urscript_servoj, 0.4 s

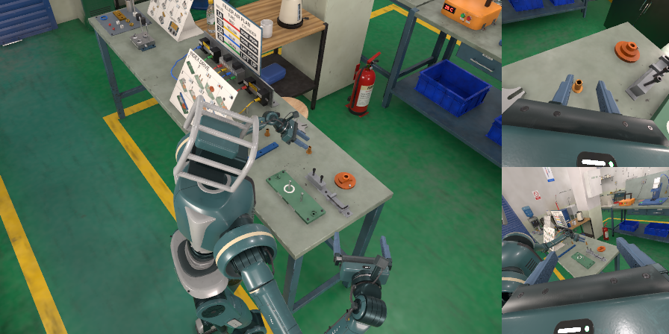R joints 17 62 48 110 -46 88 -21, 315 -352 495, 44 89 -13, 89 -45 -1, 110. L joints 19 46 -6 78 -98 53 -47, 582 396 71, 70 -43 -57, -52 -85 0, 44. Torso joints 448. Base. Camera -195 -826 1467, 26 62 -74, 93 -37 1
servoj([0.2885, 1.0750, 0.8317, 1.9191, -0.8041, 1.5438, -0.3586]) # right
rq_move(0) # right
servoj([0.3279, 0.7984, -0.1106, 1.3621, -1.7046, 0.9265, -0.8169]) # left
rq_move(154) # left
set_torso([0.448])
set_base([0.000, 0.000, 0.0000])

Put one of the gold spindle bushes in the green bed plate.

servoj([0.2885, 1.0754, 0.8309, 1.9189, -0.8042, 1.5433, -0.3589]) # right
servoj([0.3388, 0.7865, -0.1188, 1.3383, -1.7076, 0.9204, -0.8211]) # left
rq_move(177) # left
set_base([0.000, 0.000, 0.0001])
